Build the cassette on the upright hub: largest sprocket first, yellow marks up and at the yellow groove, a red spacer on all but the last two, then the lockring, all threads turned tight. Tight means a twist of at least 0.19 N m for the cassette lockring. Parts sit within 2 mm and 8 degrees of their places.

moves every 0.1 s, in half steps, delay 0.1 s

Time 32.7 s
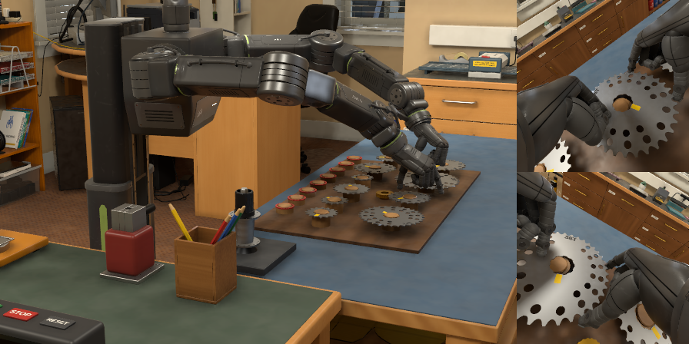C515 R593633698512596527591500458056t514493603i514587604m506537563r492534555l482533550e512562652 L603629721483596478421500561000t518463568i514460604m505463562r491466556l481468550e546565801

R498498514t501503501 L499498512i499499501
R499498510t500500501i499500500 Li500500501
Rt499498500
Rt500498499
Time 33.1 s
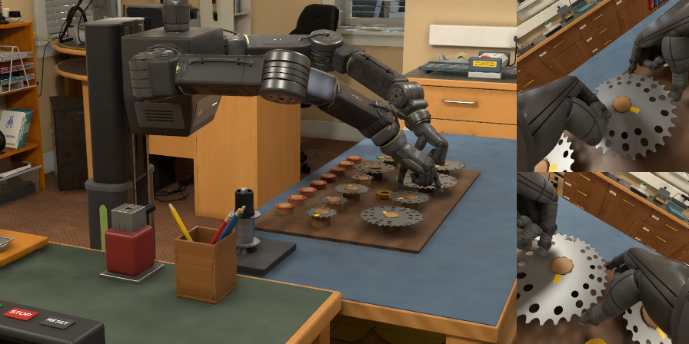C515 R594632700512596527591500458054t513495604i513586605m506537563r492534555l482533550e513561653 L603629723483596478421500561000t518463568i514459605m505463562r491466556l481468550e546565802

hold
hold
Ri501500500
Rt501502500
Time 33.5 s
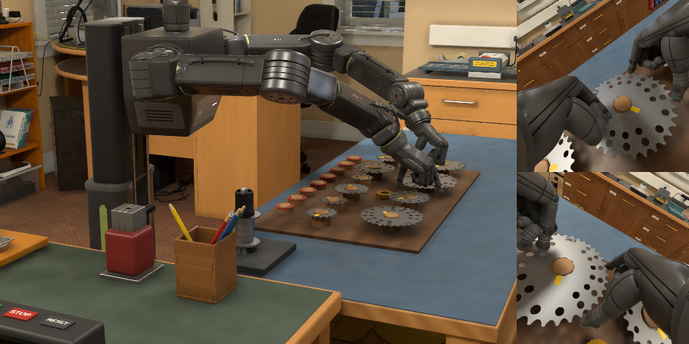C515 R594632700512596527591500458057t512492603i512587605m506537563r492534555l482533550e513561654 L603629723483596478421500561000t518463568i515461604m505463562r491466556l481468550e546565802

Rt502504501
hold
L496498499
hold
hold
Rt502502500
Rt502501500i502501500
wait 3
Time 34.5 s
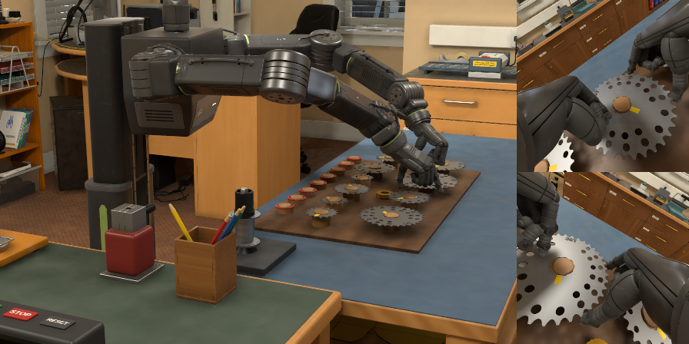C515 R594633700512596527591500458055t512495603i513588604m506537563r492534555l482533550e513561654 L603629722483596478421500561000t518463568i515461604m505463562r491466556l481468550e546565802

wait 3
Rt503501500i501498500
hold
R498498501
R496494499500502500500i501499501 L499488504
R493488494498504499500 L502476507500498500500
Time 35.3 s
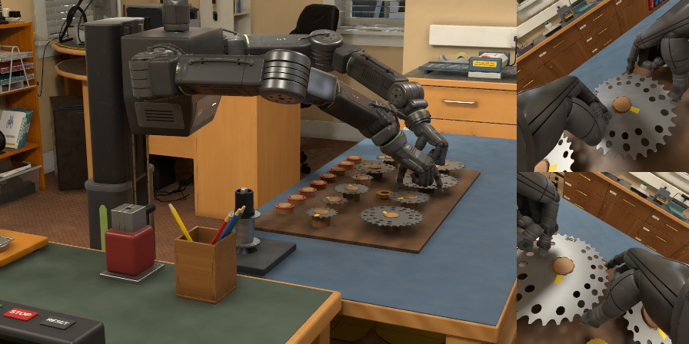C515 R594633700512596527591500458054t513495603i513587604m506537563r492534555l482533550e513561654 L603629722483596478421500561000t518463568i515461604m505463562r491466556l481468550e546565802

R489482493498510501500i500498501 L514474518502494499500
R486478496496516501500 L529482531503490497500
R485476500495520503500i499500500 L537490539503488497500
R484476504493522502500t498497501 L537496539503490497500
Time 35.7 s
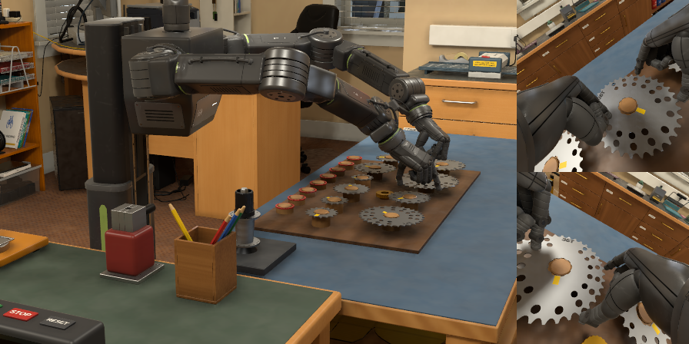C515 R593631700513596525589500454053t515495603i513586605m506537563r492534555l482533550e512560653 L605626725484596479419500559000t518463568i515461604m505463562r491466556l481468550e545564803

R487480503495516503500t498496501 L527498530502492499500
R491488502t498497500
hold
hold
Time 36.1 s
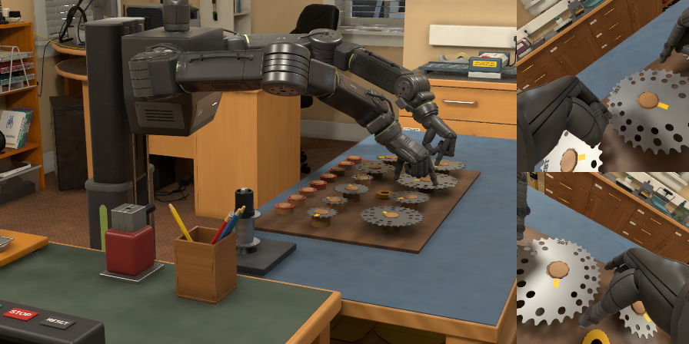C515 R591628700514597521584500446058t513491604i513587605m506537563r492534555l482533550e513557654 L610626730486597479416500555000t518463568i515461604m505463562r491466556l481468550e545564804

hold
hold
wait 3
R496500499500502500500
hold
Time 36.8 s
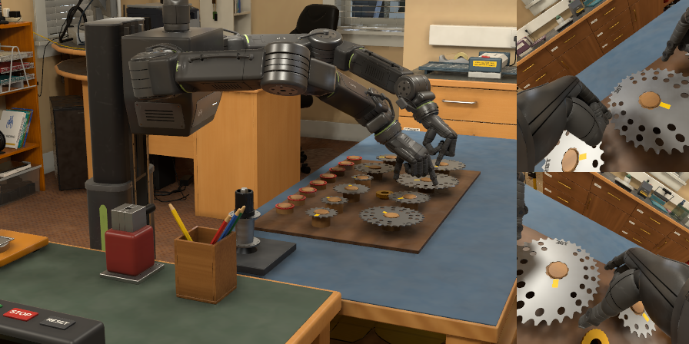C515 R591627700514597521584500446057t513492604i513587605m506537563r492534555l482533550e513557655 L611626730486597479416500555000t518463568i515461604m505463562r491466556l481468550e545564804

R498500499
hold
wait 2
Li500498501
Lt500500508i499489503
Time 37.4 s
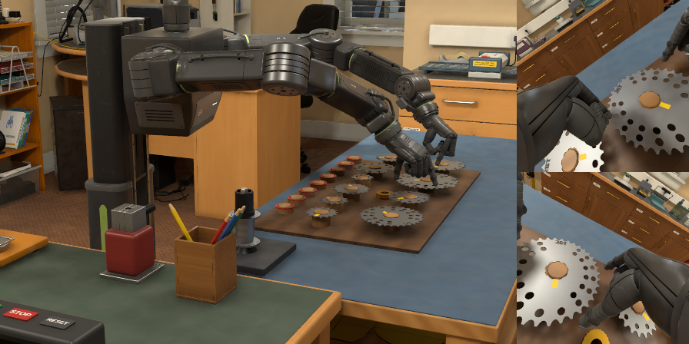C515 R591628700514597521584500445057t513492604i513587605m506537563r492534555l482533550e513557655 L611626730486597479416500555000t518463568i515461604m505463562r491466556l481468550e545564804

Lt498510527i498475504
Lt496532536i498459501
Lt495546527i499461497l501500500
Lt497539511
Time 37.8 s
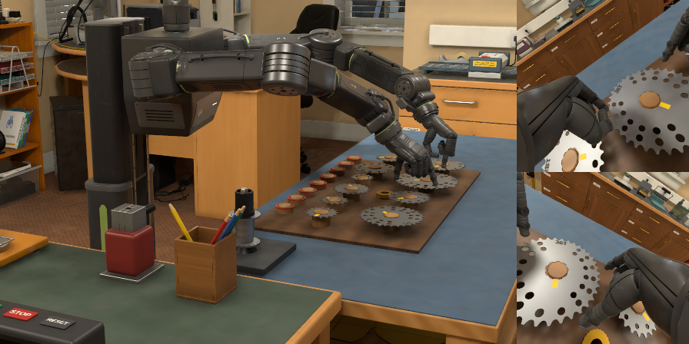C515 R591628700514597521584500445057t513492604i513587605m506537563r492534555l482533550e513557655 L611626730486597479416500555019t515479600i513431608m505463562r491466556l481468550e545564804

Lt499520500
Lt500508498
Li500498499
Rt500506501i500496501 L496500499t500495500i500504501
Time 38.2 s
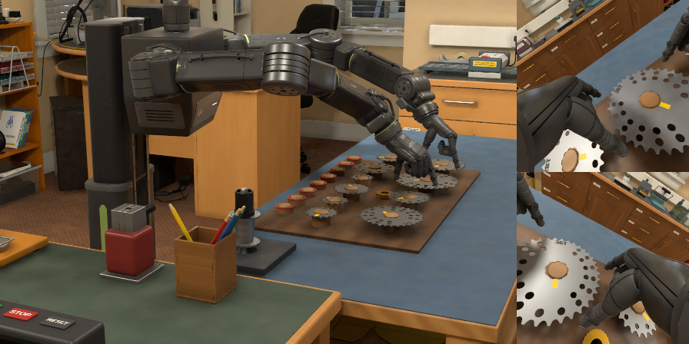C515 R591628700514597521584500445057t513492604i513587605m506537563r492534555l482533550e513557655 L611626730486597479416500555059t513509604i513412604m505463562r491466556l482468550e545564804

R496498499i500495501 L496502499t500496501i500505501
L496506499t500495501i500505501e502502492
Rt500505501i500496501m500500499 L498506499t500496501i499500500e502502494
Rt500499500i500501500m499500500 L498506501t500499500i500495499e502504494
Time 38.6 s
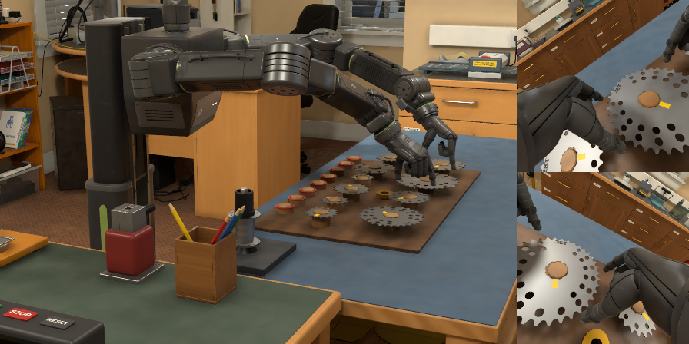C515 R591627700514597521584500445049t513497605i513582606m506537563r492534555l482533550e513557655 L610626730486597479416500555050t513505605i513421607m505463562r491466556l482468550e545564803

Rt500502500i500497500 Li500497499e502506494
Rt500508501i500492501m500500498r500500498l500500499 Lt500494501i500503501r500500499l500499499
Rt500515501i500485501l501500498 Lt500488502i500511502m500500497r500500497l501500498
Rt500497499i500503499m501500500r500499500l501500500 Lt500499500i500498499m500501500r501500500l501500500
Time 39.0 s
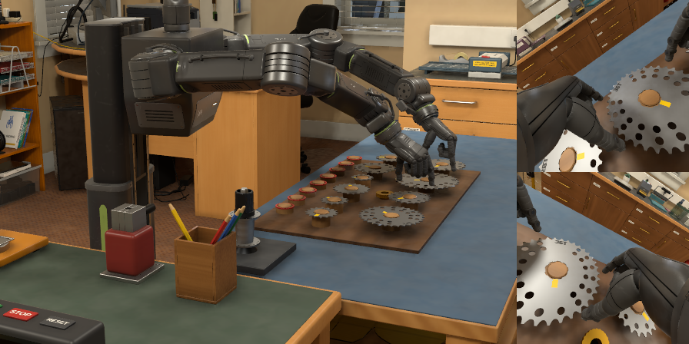C515 R591628700514597521584500445038t513505606i513574607m505537561r492534554l482533549e513557655 L611627730486597479416500555044t513499606i513422607m505463562r491466555l482467549e545564803

Rm500500502r500500501l500500501 Lt500501500i500496499r500500501
Lt500497500i500501500m501500500r500499500l500499499
R498500499 L496500499t500504499i500497499m500500501r500500501l500499500
R498506499 L496508499t500498500i500503500m500499500r500500499
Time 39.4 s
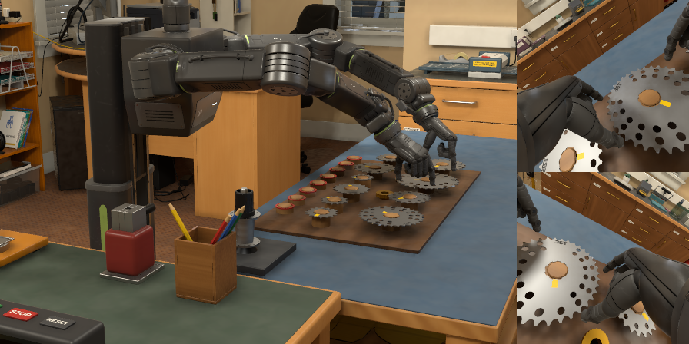C515 R591628700514597521584500445048t513498604i513581605m505537563r492534555l482533550e513557655 L611627730486597479416500555041t513497606i513422607m505464561r492466555l482467549e545564803

R498510499498498499500 L496512499t500494500i500507500m500500498r500500498l500500499
L498510499t500504499i500497499m500500501r500500501l500500501
Li500495499m500500501r500500501
R496502499500500500500
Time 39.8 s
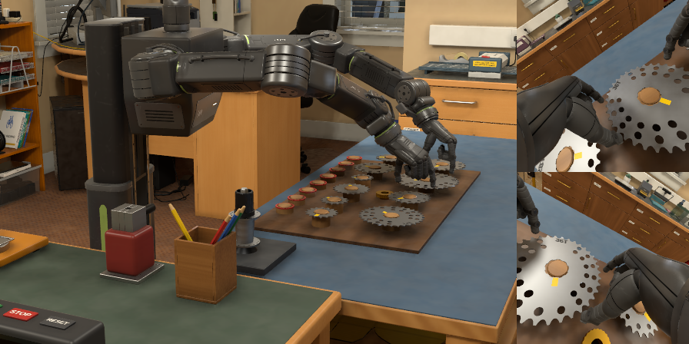C515 R591629700514597520584499446049t513497604i513581605m505537563r492534555l482533550e513558655 L611629730486597479416500555045t513500605i513421606m505464562r492466555l482467550e545566803

R496500499
L496498499
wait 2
R498508499 L496508499
R498516499 L496516499
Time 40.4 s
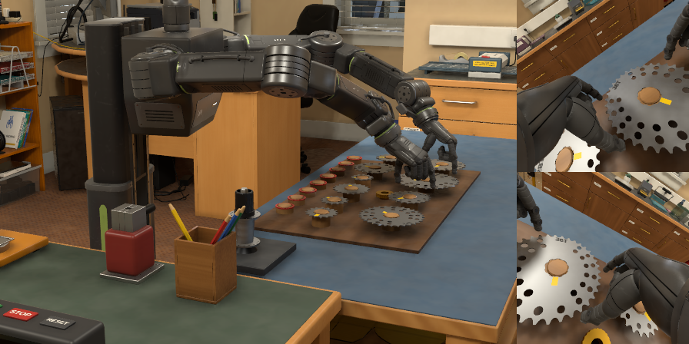C515 R591629700514597521584500446049t513497604i513581605m505537563r492534555l482533550e513558655 L611629730486597479416500555050t513503604i513419605m505463562r492466555l482467550e545566803

R498522499 L496522499
R498520499e506510510 L498520499
R498514501 L498514499
hold
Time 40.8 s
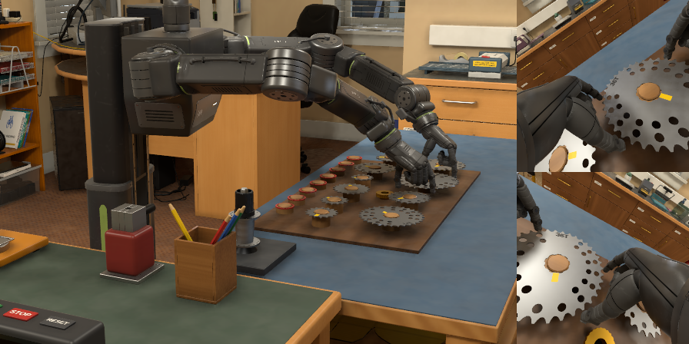C515 R591633700514597520584500446049t513497604i513581605m505537563r492534555l482533550e514560655 L611633730486597479416500555050t513503604i513419605m505463562r492466555l482467550e546567802

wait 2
R496498499
hold
R498498499 L496498499
R499498502 L493498496
R502498507 L490498491
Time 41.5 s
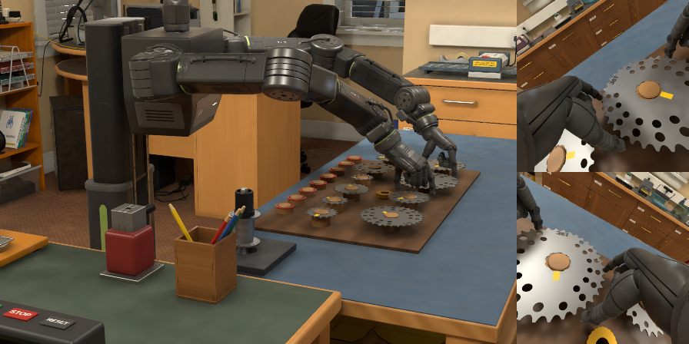C515 R591633700514597521584500446049t513497604i513581605m505537563r492534555l482533550e514560656 L611633730486597479416500555050t513503604i513419605m505463562r492466555l482467550e546568802

R504498509 L491498489
R504498509 L491496489
R502494507 L492492492
R500488506 L493488494
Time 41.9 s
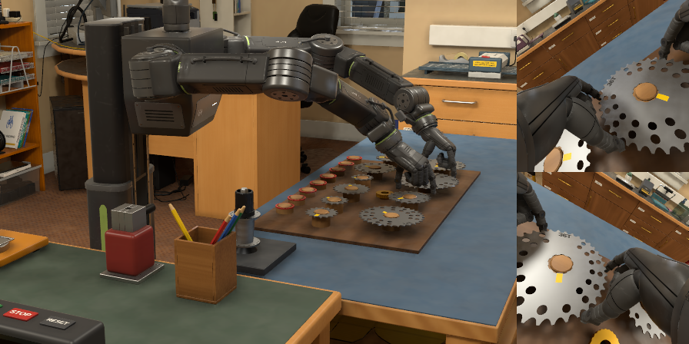C515 R592633701514597520584500446050t512497604i512581605m505537563r492534555l482533550e514560657 L610633729486597479416500555050t512503604i512418605m505463562r492466555l482467550e546568801

R499482504 L493482496t502499500
R499480504500500500500t502501501 L494480498i501501500
R498482501 L494484498t503498501i501502500
R498488501t503502501 Lt503497501
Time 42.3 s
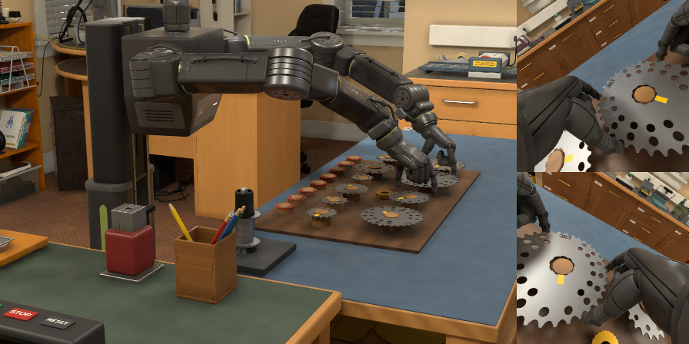C515 R592631701513597520584500446051t510496604i512583605m505537563r492534555l482533550e514559657 L610631728486597479416500555051t511504604i512417605m505463562r492466555l482467550e546566802

Rt504503501i502498501 Lt504497501
Li502502501
Rt505503500i502497501 Lt505497501
Li502503501
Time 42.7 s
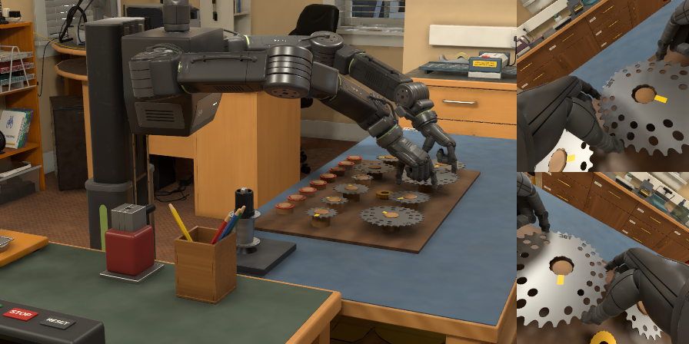C515 R592630701513597520584500445051t510496604i512583605m505537563r492534555l482533550e514559657 L610630728486597480416500555051t511504604i512417605m505463562r492466555l482467550e546566802

R498494501t503504501i501494501m500500499 L495494496t505497501
R496484499t502506501i501493501m500500497r500500498l500500498 L493484494t505496501
R493472496t502504501i501495501 L488470491i502503501
R480460482500496500500t502503501i501497501m500500497r500500497 L473460476499496498500t506496501e499462498
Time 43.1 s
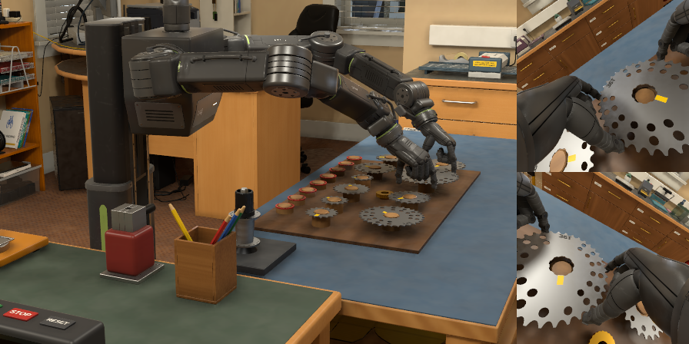C515 R592629701513597520584500445049t510497604i512581605m505537561r492534554l482533549e514559657 L610630728486597480416500555050t511504604i512418605m505463562r492466555l482467550e546566802

R466452466500494500500t503501501i501498501e475466456 L459452462i502504501e498448491
R454448450500492500500i501498501e462460440 L443450449500492500500t506496501e498440485
R445448442500492500500t504504501i502495501e452458431 L433448440500492500500t506495501e498440479
R443448437500492500500t504506501i502493501l501501499e445462427 L431448435500492500500e497442474
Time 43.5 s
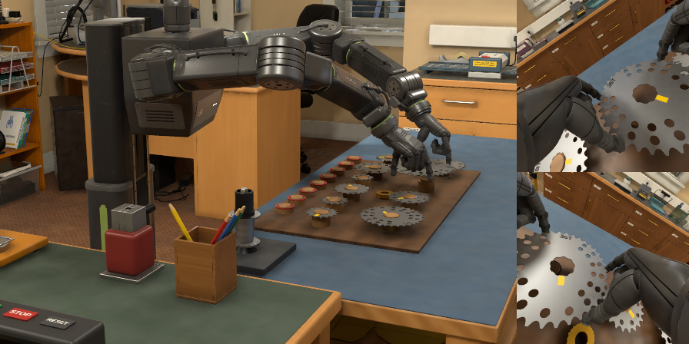C515 R586621694513597520585499448051t509496604i511582605m505537559r492534552l482533548e508552648 L603622722488597479414501552050t512504604i513419605m505463562r492466555l482467550e545556801

R441446436500490500500m500500498r499501499l501501498e439464427 L429448435500492500500e496444470
R441446436500490500500t504506501r499501498e434466430 L429448435500492500500e495448465
R441446436500490500500m500500498l500500498 L427448432498492501500e494452463
R439446436500490500500t504504501i502495501r500500499l500500499 L427448432498492501500t506494500
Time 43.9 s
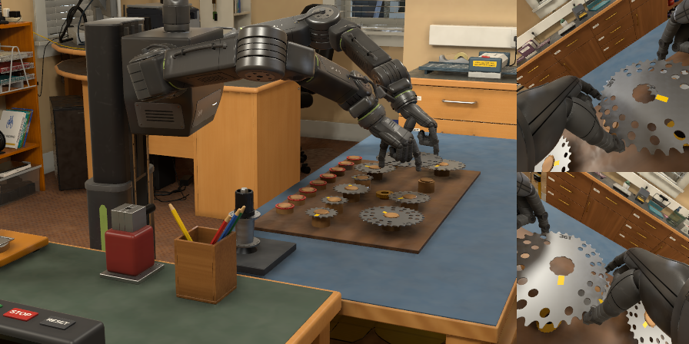C515 R578614685513597521588499452049t509498604i511581605m505537557r491535551l482534546e501548639 L594615713489597478412501548050t512504604i513419605m505463562r492466555l482467550e544549798

R439446436499490502500t504503501i502496501 L427448434498490501500
R440448438499490502500t504502501i502497501m500500501r500500501l500500501 L427448434498490499500
R440448438499490502500t504501501i502497501 L429448435500492500500i501504501
R442448439500492500500t504503501i502496501m500500502r500500502 L429448435500492500500t506495501
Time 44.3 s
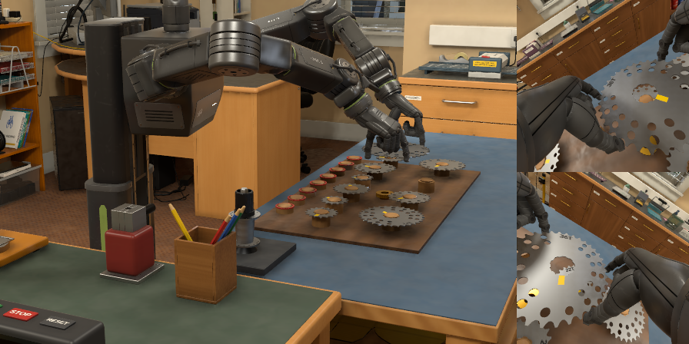C515 R568606673511597521590499457050t509497605i511583605m505537557r491535551l482534546e485543626 L582606702490597477410501543049t513503604i513418605m505463562r492466555l482467550e543540791

R444448441500492500500t504505501i502493502m500500501r500500501 L432450438500492500500e485462448
R450454449500492500500t504506501m500500499r500500499 L439456444498492499500e484464452
R457462459500492500500t505506501l501500499 L448464455
R471474476i502493501m500500498 L463474469
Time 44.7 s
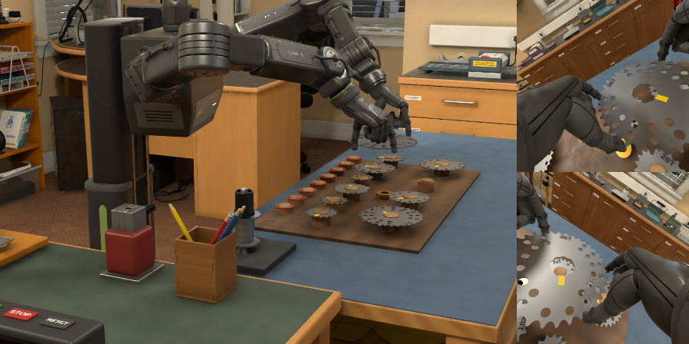C515 R561599664511597521591499460049t509498605i511582605m505537557r492535551l482534547e475543620 L573600694491597477408501540050t513503604i512418605m505463562r492466555l482467550e541536786

R484484489r500500499
hold
Lt506494502
hold
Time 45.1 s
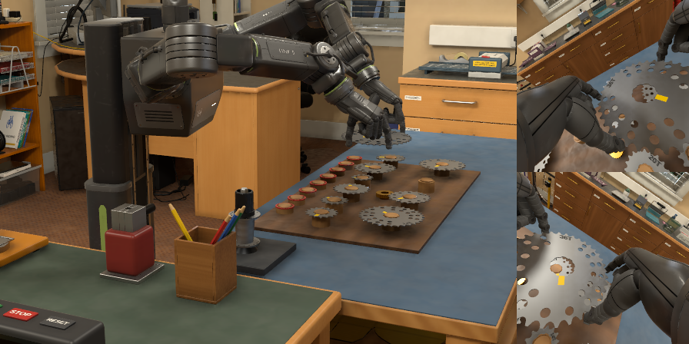C515 R558597661510597522592499461049t509498605i510581605m505537556r492535550l482534546e470544618 L570598691491597476408501539050t513503604i512418605m505463562r492466555l482467550e540533783

hold
L496498499500498500500
Rt505504501i502494501 L496498499 B499499493
Ri502495501 B498497481
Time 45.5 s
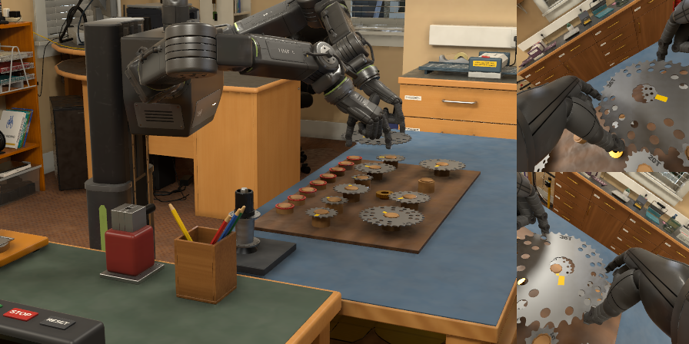C515 R558597661510597522592499461049t509498605i510581605m505537556r492535550l482534546e470544618 L570598691491597476408501539050t512503605i512418605m505463562r492466555l482467550e540533783

Li502505501 B496495467
Rt505503501m500500501 B495493454
Ri503496502r500500501 Lt507494500 B493491444
Rt505502501l500500501 B492490436
